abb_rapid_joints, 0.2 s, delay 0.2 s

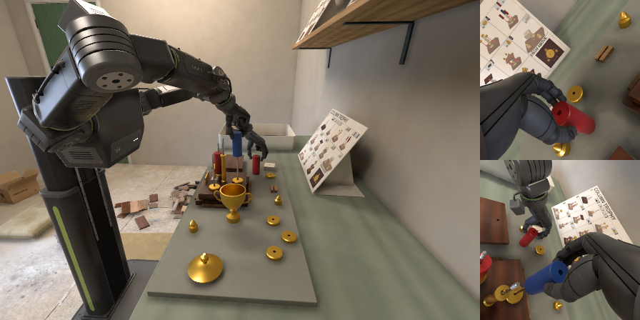R joints 124 26 -113 104 97 -44 35, 511 19 239, 2 1 -100, 71 70 2, 26, tips 14 19 105, 20 58 105, 6 58 105, -8 36 47, -18 35 43. L joints 110 46 -124 102 68 -41 54, 582 185 92, 0 0 -100, -96 26 0, 36, tips 13 -15 104, 20 -64 106, 5 -63 105, -9 -34 55, -18 -33 50. Torso joints 672. Base. Camera 567 -709 440, -6 93 -37, 100 6 0
T_ROB_R: MoveAbsJ [124.3,25.6,-113.1,103.7,96.8,-43.9,34.9], vmax, fine, tool0;
T_ROB_R: g_MoveTo 26.5;
T_ROB_R: Set_thumb [14.0,19.0,104.7];
T_ROB_R: Set_index [20.0,58.3,105.4];
T_ROB_R: Set_middle [5.8,57.9,104.6];
T_ROB_R: Set_ring [-8.2,35.6,46.8];
T_ROB_R: Set_little [-18.2,34.8,42.7];
T_ROB_L: MoveAbsJ [109.7,45.8,-124.3,102.3,67.8,-41.0,54.5], vmax, fine, tool0;
T_ROB_L: g_MoveTo 36.2;
T_ROB_L: Set_thumb [12.9,-15.0,104.4];
T_ROB_L: Set_index [20.2,-64.2,105.7];
T_ROB_L: Set_middle [5.0,-63.3,105.1];
T_ROB_L: Set_ring [-8.6,-34.0,55.5];
T_ROB_L: Set_little [-17.7,-33.2,49.9];
Set_torso [672.1];
Set_base [0.0,0.0,0.0];

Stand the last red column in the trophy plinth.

T_ROB_R: MoveAbsJ [119.2,24.0,-119.4,106.9,83.5,-36.6,45.1], vmax, fine, tool0;
T_ROB_R: g_MoveTo 11.3;
T_ROB_R: Set_thumb [14.0,38.0,99.7];
T_ROB_R: Set_index [19.0,49.3,103.4];
T_ROB_R: Set_middle [5.5,48.5,101.1];
T_ROB_R: Set_ring [-8.5,35.4,47.0];
T_ROB_R: Set_little [-17.7,34.1,43.6];
T_ROB_L: g_MoveTo 14.8;
T_ROB_L: Set_thumb [12.9,-15.9,104.5];
T_ROB_L: Set_index [20.2,-53.4,105.7];
T_ROB_L: Set_middle [5.0,-55.4,105.1];
T_ROB_L: Set_ring [-8.6,-34.0,54.9];
T_ROB_L: Set_little [-18.3,-33.3,49.1];
Set_base [0.1,-0.1,0.0];
